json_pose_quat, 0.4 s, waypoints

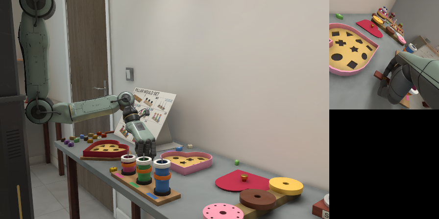R 315 -316 840, 0 1 -100, -30 -95 -1, 4, tips 23 38 128, 24 70 130, 8 53 78, -13 50 70. Base. Camera -574 -1113 1262, 78 61 -17, 62 -79 -1
{"arm": {"position": [0.315, -0.316, 0.840], "rotation": [0.003, -0.988, 0.154, 0.000], "gripper": 0.004, "thumb": [0.023, 0.038, 0.128], "index": [0.024, 0.070, 0.130], "middle": [0.008, 0.053, 0.078], "ring": [-0.013, 0.050, 0.070]}, "base": [0.000, 0.000, 0.000]}

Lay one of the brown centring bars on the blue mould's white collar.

{"arm": {"position": [0.306, -0.353, 0.884], "rotation": [0.001, -1.000, 0.001, 0.004], "gripper": 0.000, "thumb": [0.023, 0.042, 0.127], "index": [0.025, 0.067, 0.129], "middle": [0.008, 0.054, 0.077], "ring": [-0.014, 0.050, 0.069]}}
